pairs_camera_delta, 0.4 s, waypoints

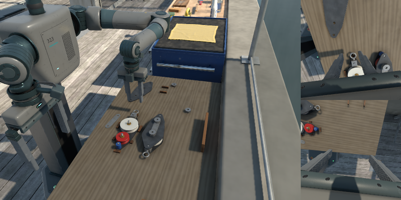R -281 129 640, 4 79 61, -32 59 -75, 128. L -74 -7 1108, 5 80 60, 95 14 -26, 51. Base. Camera 739, -4 -80 -60

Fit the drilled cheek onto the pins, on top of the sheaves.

R: position x=+0 y=+0 z=+0 rotation rx=-0.1 ry=+0.0 rz=+0.0 | L: position x=+27 y=-96 z=+129 rotation rx=+0.6 ry=+9.0 rz=+6.9 grip=+57 | base forward=+0 left=+0 turn_left=+0.0
